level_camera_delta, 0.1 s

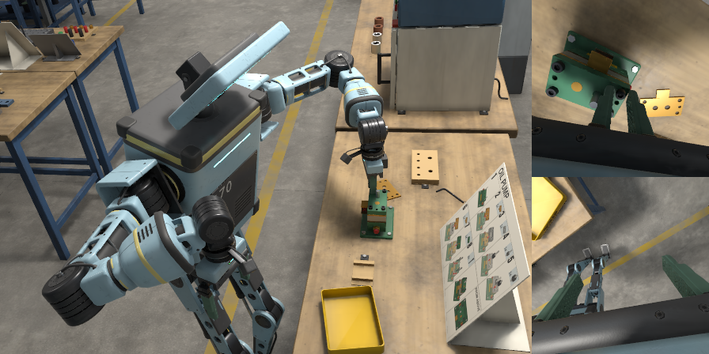R -179 875 795, 0 100 0, -53 0 -85, 110. L 212 1082 1376, 0 100 0, -1 0 100, 19. Base. Camera 1196, -7 59 81, 99 11 0

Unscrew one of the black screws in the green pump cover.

R500500501 L500500500500555500500 B500500500
